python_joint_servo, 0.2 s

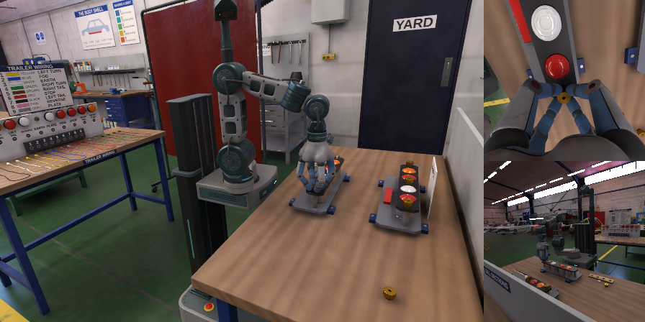R joints 62 -73 -8 124 0 63 68, 405 -96 106, 0 0 -100, 53 -85 0, 18, tips 0 -19 156, 18 0 157, 0 18 157, -19 0 157. Torso joints 538. Base. Camera 624 -943 524, -48 81 -35, 87 48 -7
arm.servo_j([1.089, -1.275, -0.136, 2.173, -0.002, 1.106, 1.195])
arm.gripper.move(0.018)
arm.move_thumb(0.000, -0.019, 0.156)
arm.move_index(0.018, 0.000, 0.157)
arm.move_middle(0.000, 0.018, 0.157)
arm.move_ring(-0.019, 0.000, 0.157)
torso.move(0.538)
base.move(0.000, 0.000, 0.000)

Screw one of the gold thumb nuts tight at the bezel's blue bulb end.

arm.servo_j([1.044, -1.222, -0.169, 2.200, -0.002, 1.110, 1.690])
arm.gripper.move(0.004)
arm.move_thumb(0.000, -0.008, 0.150)
arm.move_index(-0.003, 0.000, 0.145)
arm.move_middle(0.000, -0.003, 0.145)
arm.move_ring(0.001, 0.000, 0.145)
